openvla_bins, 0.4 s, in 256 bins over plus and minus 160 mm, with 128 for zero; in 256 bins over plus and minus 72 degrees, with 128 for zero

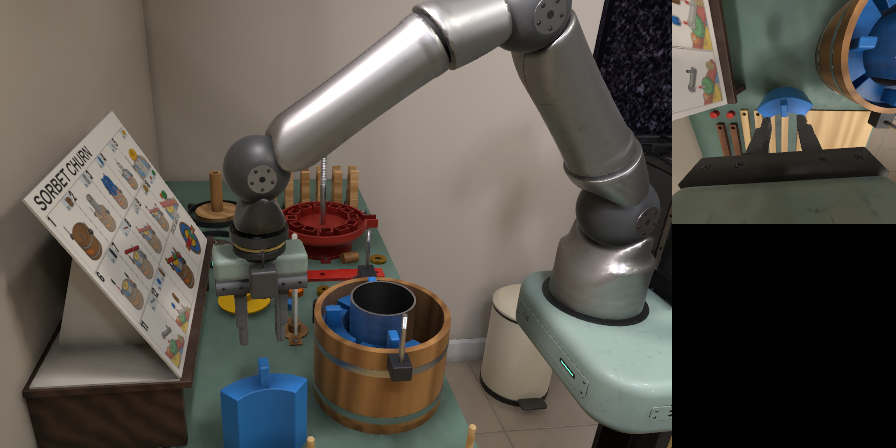R -96 140 736, -3 91 42, 97 -7 22, 36. Base. Camera 632, 3 -91 -41

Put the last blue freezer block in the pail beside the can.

128 140 133 128 128 128 83 128 128 128
